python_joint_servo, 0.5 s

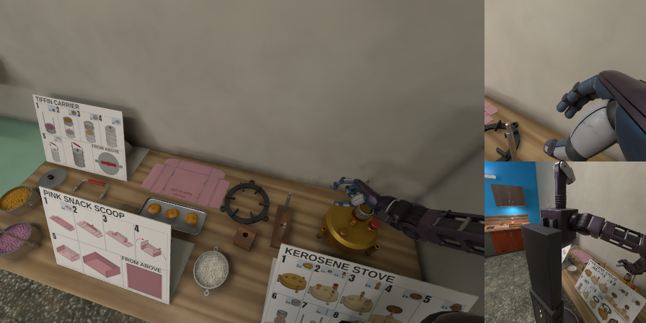R joints 51 74 -106 87 59 31 60, 439 -315 233, 26 67 -69, 96 -12 25, 34, tips 12 16 105, 19 62 106, 6 63 105, -8 34 55, -19 34 49. Torso joints 923. Base. Camera 125 -10 818, 62 -5 -78, -8 -100 0
arm.servo_j([0.889, 1.300, -1.846, 1.512, 1.025, 0.533, 1.051])
arm.gripper.move(0.034)
arm.move_thumb(0.012, 0.016, 0.105)
arm.move_index(0.019, 0.062, 0.106)
arm.move_middle(0.006, 0.063, 0.105)
arm.move_ring(-0.008, 0.034, 0.055)
arm.move_little(-0.019, 0.034, 0.049)
torso.move(0.923)
base.move(0.000, 0.000, 0.000)

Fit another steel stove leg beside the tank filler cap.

arm.servo_j([1.030, 1.077, -2.092, 1.370, 0.648, 0.579, 1.357])
arm.move_ring(-0.009, 0.034, 0.055)
arm.move_little(-0.018, 0.034, 0.048)
